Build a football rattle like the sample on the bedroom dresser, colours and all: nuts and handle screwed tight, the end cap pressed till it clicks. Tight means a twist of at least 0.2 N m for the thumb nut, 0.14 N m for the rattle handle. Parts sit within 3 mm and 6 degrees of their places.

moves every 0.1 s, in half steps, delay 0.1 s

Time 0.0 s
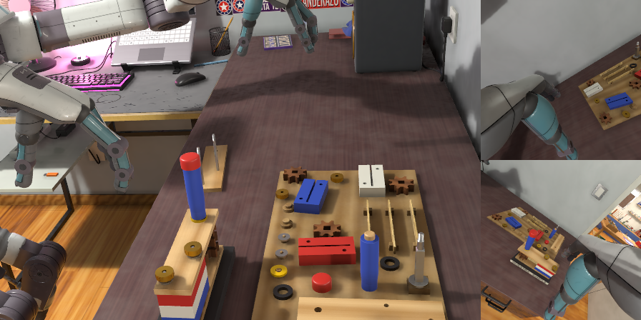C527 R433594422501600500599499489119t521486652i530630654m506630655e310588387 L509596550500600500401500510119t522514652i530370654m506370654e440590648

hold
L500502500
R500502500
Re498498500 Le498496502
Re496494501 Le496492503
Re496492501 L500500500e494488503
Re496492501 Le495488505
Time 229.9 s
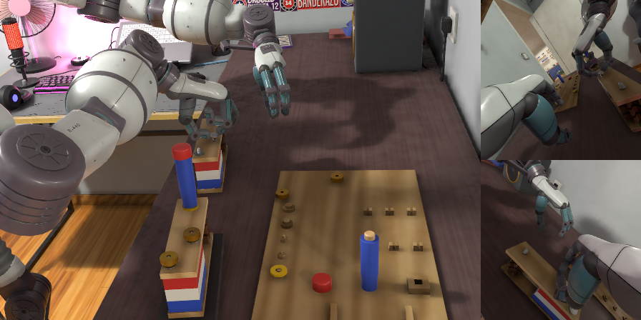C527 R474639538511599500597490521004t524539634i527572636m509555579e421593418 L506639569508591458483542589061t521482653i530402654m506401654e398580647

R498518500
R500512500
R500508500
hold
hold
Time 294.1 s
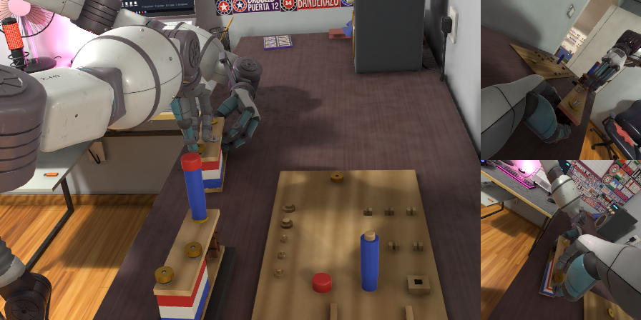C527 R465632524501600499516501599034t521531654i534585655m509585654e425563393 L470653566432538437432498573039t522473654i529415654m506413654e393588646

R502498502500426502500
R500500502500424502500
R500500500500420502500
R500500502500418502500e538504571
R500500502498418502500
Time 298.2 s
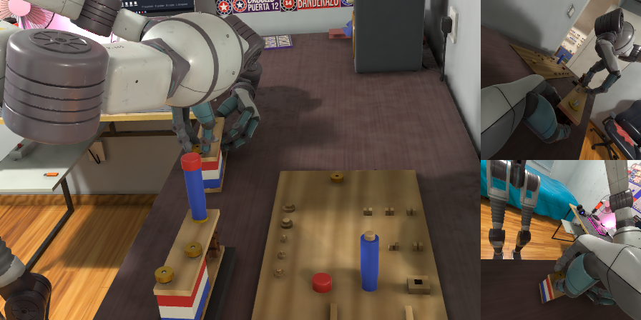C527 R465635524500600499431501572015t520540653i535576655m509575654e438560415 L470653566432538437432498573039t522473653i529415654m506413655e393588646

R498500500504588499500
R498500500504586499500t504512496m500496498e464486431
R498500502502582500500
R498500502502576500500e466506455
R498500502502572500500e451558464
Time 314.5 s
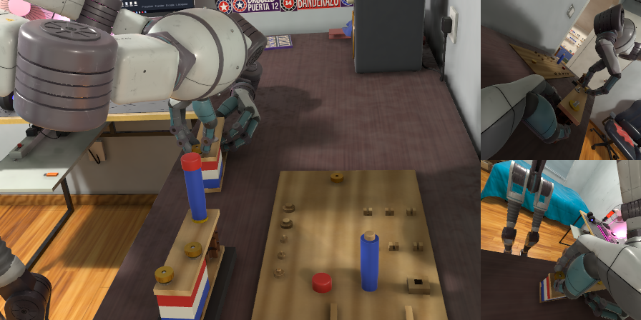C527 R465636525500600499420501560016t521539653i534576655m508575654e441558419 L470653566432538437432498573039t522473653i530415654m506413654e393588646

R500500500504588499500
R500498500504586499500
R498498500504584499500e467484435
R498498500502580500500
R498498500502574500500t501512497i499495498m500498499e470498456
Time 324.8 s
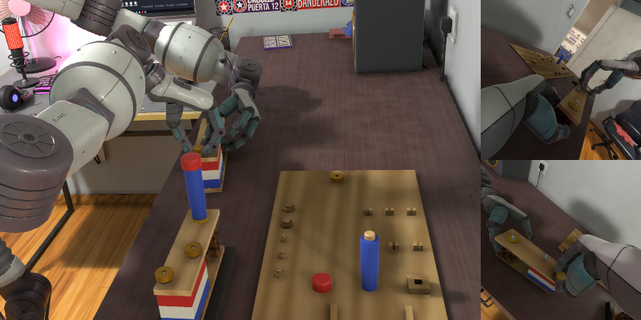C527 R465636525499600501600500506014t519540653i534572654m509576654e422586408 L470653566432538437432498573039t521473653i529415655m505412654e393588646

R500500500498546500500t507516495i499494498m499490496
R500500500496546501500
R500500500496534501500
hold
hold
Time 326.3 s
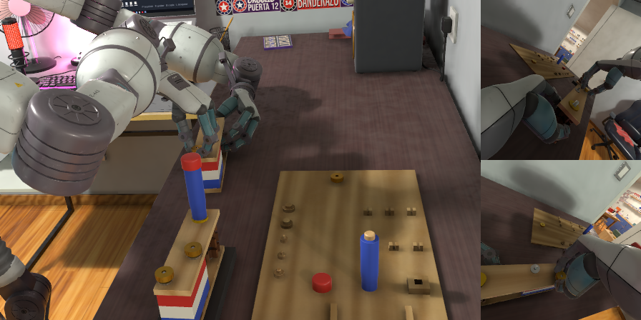C527 R465637525501600500577500437014t519540653i534572654m509576654e433582429 L470653566432538437432498573039t521472653i529415655m505412655e393588646

R500500498498542502500e546426541
R500500498498528502500e527456528
Rt510516496
Lt499490498i500507498m501505498
hold
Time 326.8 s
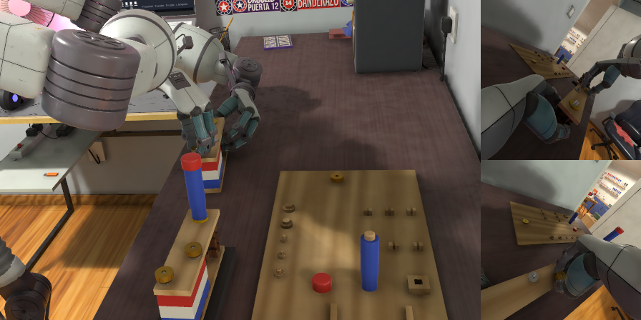C527 R465637525500600500558500419014t519540653i534572654m509576654e443566436 L470653566432538437432498573039t522472653i529415655m505412655e393588646

R502500500500502500500
Rt504508498i499497499m500495498
R500502500500500500500t499500500i500499500m500501500e504486501
Ri500501500e509476503
Rt500499500m500501500e511472504
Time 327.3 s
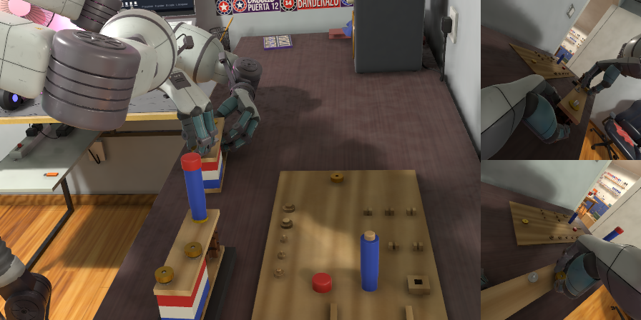C527 R465637525500600500558500419015t519539653i534572654m509576654e443566436 L470653566432538437432498573039t521472653i530415654m506412654e393588646

Ri500502500m500501500e509478505
R500500500t501499500e509476505
R500484500t501495500i500506500m500505500e515456506
R502456500t502491500i500513500m500510500e523422506
R522432498500480500500i500515500m500508500e525394492
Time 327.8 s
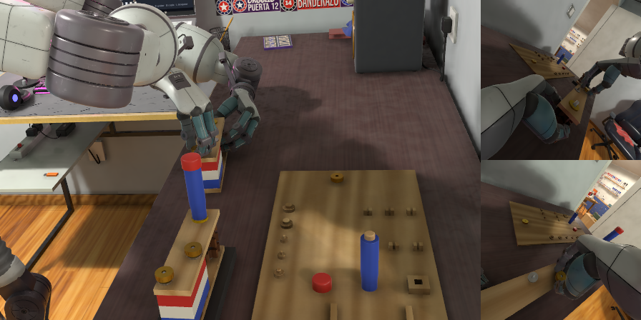C527 R465636525500600500558500419021t519536653i535575654m509579654e446558437 L470653566432538437432498573039t521472653i530415654m506412654e393588646

R554428495500446502500t501496500i499508501e513390457
R581444488500414502500i499502501e495412422
R597460484500398502500e481426400
R603474483502392500500t501501500e472436395
R605478486504390499500i500499500e466442398
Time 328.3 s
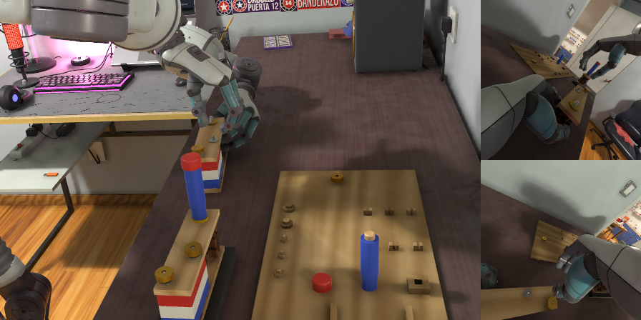C527 R478622523499600499590500456038t521529653i534587655m509587654e448535426 L470653566432538437432498573039t521472653i530415654m506412654e393588646

R599480487504396499500e464452411
R589480487504406499500e470460432
R579484489504416499500e478464455
R567488491506430499500e488470476
R556492493506444499500
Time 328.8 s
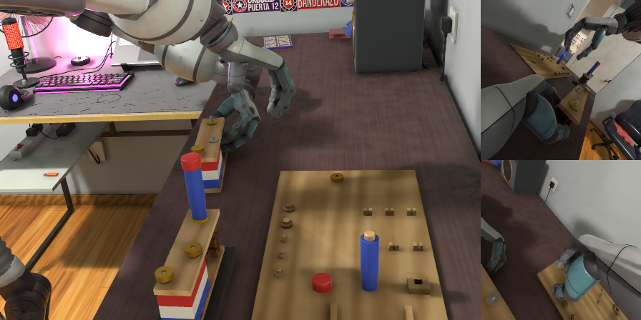C527 R501617520499600497592502539036t521530653i534586655m509587654e442522409 L470653566432538437432498573039t521472653i530415654m506412654e393588646

R546496494504454499500
R544498495504456499500 Lt501490499m499504499
R544498495502456500500
R544504495502458500500
R542506497502460500500e505552507
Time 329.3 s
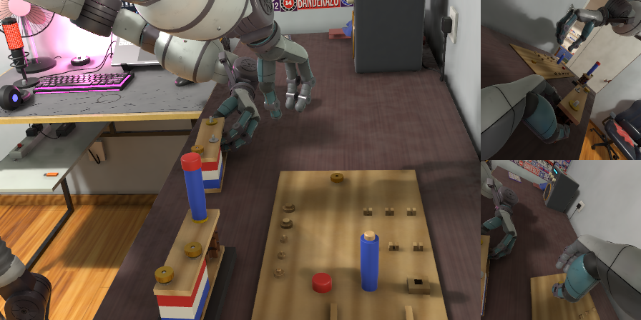C527 R513616519500600499567501574036t521530653i534586655m509587654e442517410 L470653566432538437432498573039t521472653i530415654m506412654e393588646

R542510497502460500500e503586504
R542512495500458500500e501602508
R541512493500458500500e502602522
R546524494500452500500e504606546
R554540495500444500500e509612580
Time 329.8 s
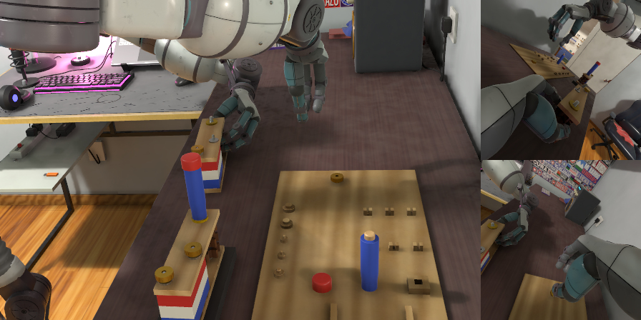C527 R524618518500600499537501593036t522530653i534586655m509587654e443536413 L470653566432538437432498573039t522472653i530415654m505412654e393588646

R554564495500442500500e514606607
R546580496500452500500
R534584498500464498500
R520586499498478498500
R510582500498486498500
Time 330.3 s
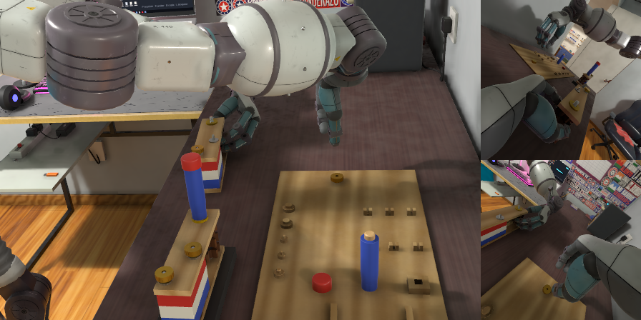C527 R535633517500600501496499600036t522530653i534586655m509587654e446559436 L470653566432538437432498573039t522472653i530415654m505412654e393588646

R506572499
R504556501
R502534500
hold
R500500500498500498500
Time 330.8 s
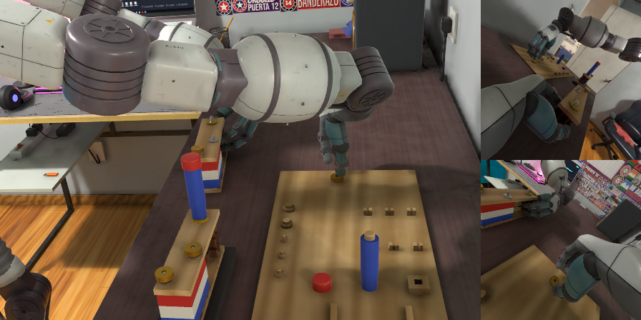C527 R537649517500600501490499599036t522530653i534586655m509587654e445566449 L470653566432538437432498573039t522472653i529415654m505412654e393588646

hold
hold
hold
R502518498
R501532494
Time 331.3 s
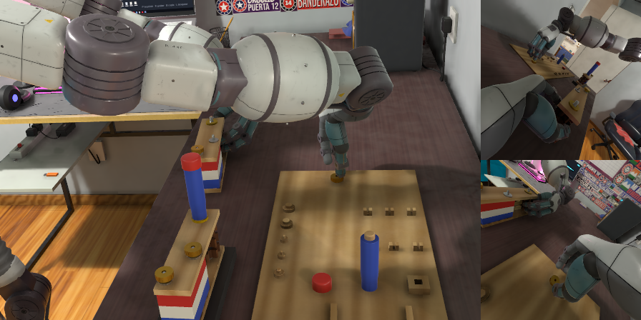C527 R537649516500600500490500599036t522530653i534586655m509587654e445566449 L470653566432538437432498573039t522472653i529415654m505412654e393588646

R497538496
R500528498 Lt499489498
hold
hold
R500502500
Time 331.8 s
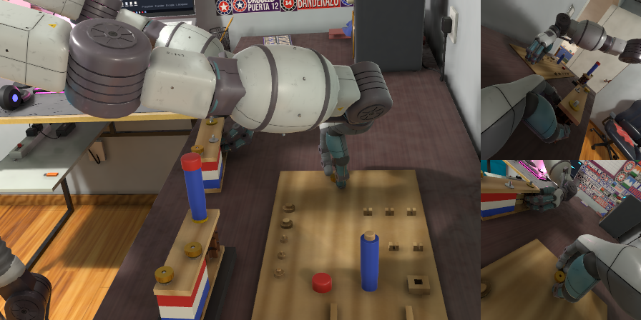C527 R537655516500600500490500599036t522530653i534586655m509587654e444568454 L470653566432538437432498573039t521472653i529415654m505412654e393588646

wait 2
Rt500503500i500496500m500497500
Rt500504500i500495500m500495500
Ri500494500
Rt500504500i500494500m500495500
Rt500504500i500494500m500495500
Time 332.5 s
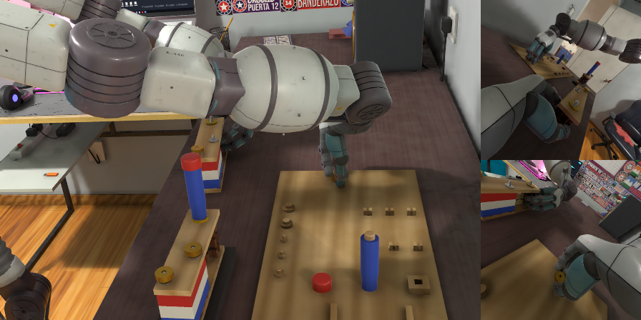C527 R537655516500600500490500599029t522533653i534581655m509582654e444569454 L470653566432538437432498573039t521472653i529415654m505412654e393588646

Ri500494500m500495500
Rt500503500i500493499m500495500
Rt500504500i500493499m500495500
Ri500493500m500495500
Rt499500500i499499500m500499500
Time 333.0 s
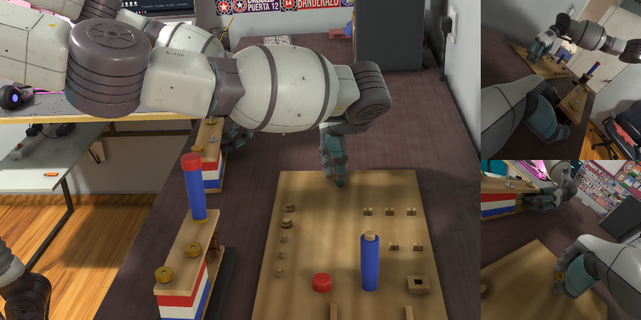C527 R537655516500600500490500599017t522537653i534574655m509575655e444569454 L470653566432538437432498573039t521472653i529415654m505412654e393588646

Rt500504499i499498499m500499499
R502500498t501510497i499496498m500497498
R502486500t502513497i499494498m500496498e504488487
R498468502500498500500e506480477
R479444508500476500500i498493498m500494498e508472478
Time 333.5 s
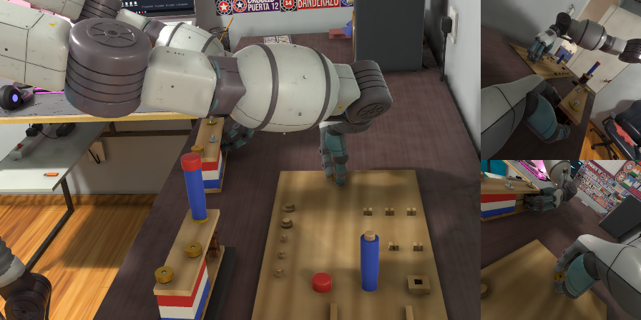C527 R537654516500600500490500599015t522539653i534574655m509575654e445568453 L470653566432538437432498573039t521472653i529415654m505412654e393588646

R454436516500450500500t501511497e509470494
R430442528500422500500e512472520
R413454537498402502500e514474546
R402464541499392504500e512478557
R403464541499390504500e511476553
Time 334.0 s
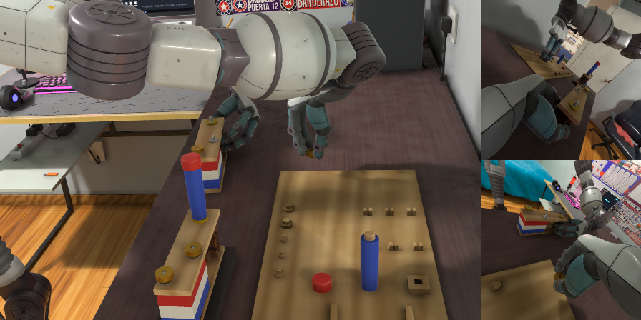C527 R522641521502600500437501578015t521538653i534574655m509574654e447561452 L470653566432538437432498573039t521472653i529415654m505412654e393588646

R403462539498390502500e510474547
R401464539496390503500e509476541
R401462539496390503500e508474535
R402464541497390505500e509470531
R403462541496390503500e513446528
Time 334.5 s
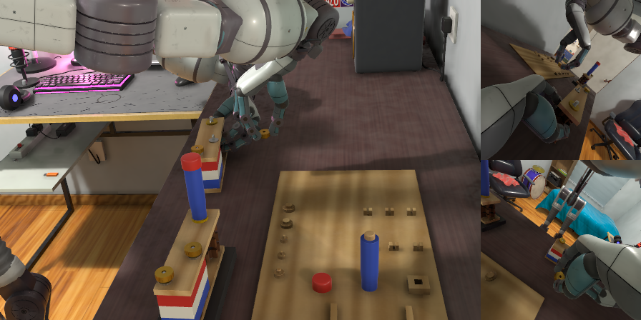C527 R498632531502600501400502495015t521538653i534574655m509574654e449555459 L470653566432538437432498573039t521472653i529415654m505412654e393588646

R403466541496390503500e515430530
R403472539496390503500e514416534
R408488534497398505500e510436535
R435516523498428502500e503472528
R467538512498464502500e497508521
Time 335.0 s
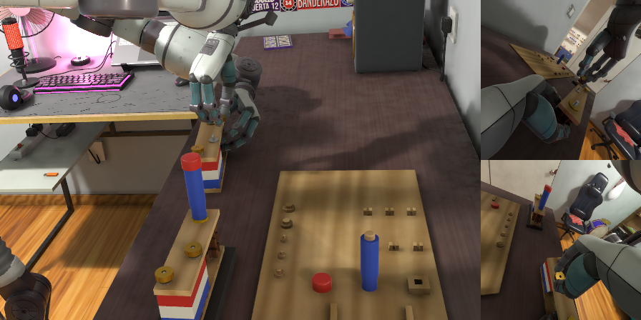C527 R475626540502600501442501418015t521538653i534574655m509574654e452539465 L470653566432538437432498573039t521472653i529415654m505412654e393588646

R490536504498488502500
hold
R500500502
hold
hold
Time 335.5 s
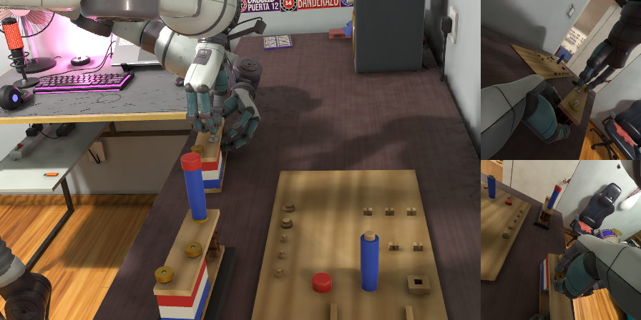C527 R472631541501600500450500413015t521538653i534574655m509574654e452541468 L470653566432538437432498573039t521472653i529415654m505412654e393588646

hold
Lt501489498i500506499
hold
hold
R501502494
R502506489
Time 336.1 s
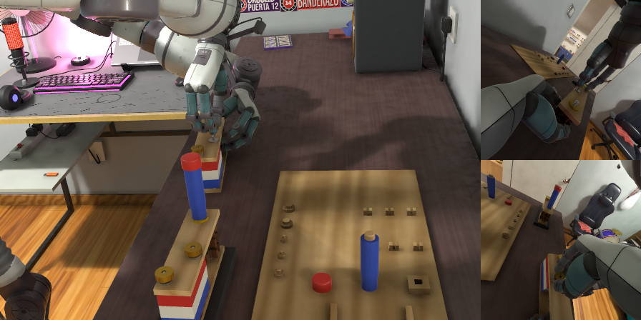C527 R472631541501600500450500413015t521538653i534574655m509574654e452541468 L470653566432538437432498573039t521472653i529415654m505412654e393588646

R500512490
R499516496
R498516500
R500514500
R500510500
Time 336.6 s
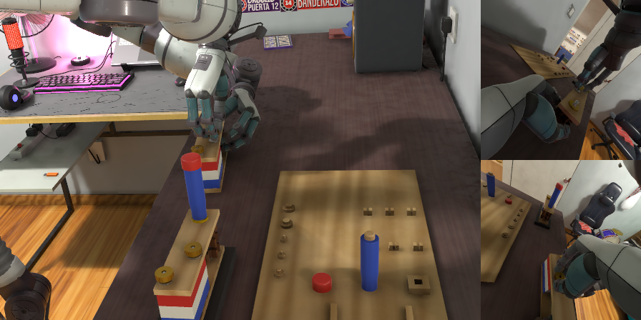C527 R472634539501600500450500413015t521538653i534574655m509574654e452542467 L470653566432538437432498573039t521472653i529415654m505412654e393588646

hold
hold
hold
hold
R500502500500534500500
